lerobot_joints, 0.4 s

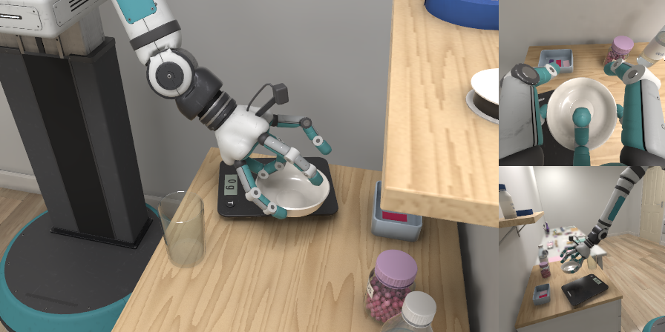R joints -66 54 95 137 24 -10, 298 697 123, 4 77 -63, 56 -54 -62, 85, tips 0 -65 147, 63 -20 147, 39 52 149, 12 -17 93, -62 -21 149. Torso joints 772. Camera 888 777 614, -76 -20 -62, -25 97 -1
{"j1.pos": -65.6, "j2.pos": 54.4, "j3.pos": 95.0, "j4.pos": 137.0, "j5.pos": 24.3, "j6.pos": -9.8, "grip.pos": 54, "thumb_x.pos": 0.0, "thumb_y.pos": -65.3, "thumb_z.pos": 146.7, "index_x.pos": 62.6, "index_y.pos": -20.1, "index_z.pos": 146.8, "middle_x.pos": 39.3, "middle_y.pos": 52.3, "middle_z.pos": 148.9, "ring_x.pos": 12.5, "ring_y.pos": -17.3, "ring_z.pos": 93.1, "little_x.pos": -61.9, "little_y.pos": -21.1, "little_z.pos": 149.0, "t1.pos": 771.6}

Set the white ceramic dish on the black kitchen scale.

{"j1.pos": -69.9, "j2.pos": 52.7, "j3.pos": 102.3, "j4.pos": 139.3, "j5.pos": 29.9, "j6.pos": -15.1, "grip.pos": 45, "thumb_x.pos": 0.0, "thumb_y.pos": -65.8, "thumb_z.pos": 146.2, "index_x.pos": 62.2, "index_y.pos": -20.7, "index_z.pos": 146.4, "middle_x.pos": 34.0, "middle_y.pos": 46.5, "middle_z.pos": 149.0, "ring_x.pos": 12.5, "ring_y.pos": -17.5, "ring_z.pos": 93.6, "little_x.pos": -55.2, "little_y.pos": -17.9, "little_z.pos": 149.0, "t1.pos": 771.6}
